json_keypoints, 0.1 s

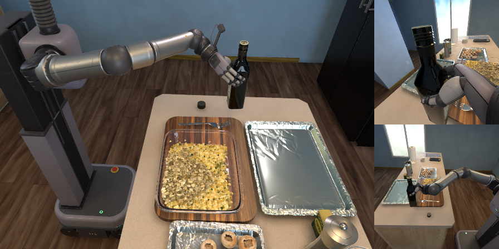R 728 -81 201, 82 10 -56, 11 -99 -2, 52, tips 12 6 104, 17 70 105, 3 70 105, -11 70 102. Camera 592 -900 704, -4 74 -67, 100 6 0
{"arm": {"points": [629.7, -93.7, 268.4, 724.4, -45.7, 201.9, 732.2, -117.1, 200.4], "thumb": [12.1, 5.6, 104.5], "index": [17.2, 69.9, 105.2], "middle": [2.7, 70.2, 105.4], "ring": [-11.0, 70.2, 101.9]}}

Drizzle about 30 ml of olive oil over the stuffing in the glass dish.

{"arm": {"points": [604.9, -118.3, 272.1, 699.0, -69.3, 209.0, 705.7, -125.8, 201.2], "thumb": [14.9, 41.9, 95.8], "index": [16.7, 48.7, 101.5], "middle": [3.3, 58.0, 103.2], "ring": [-10.6, 64.9, 101.3]}}
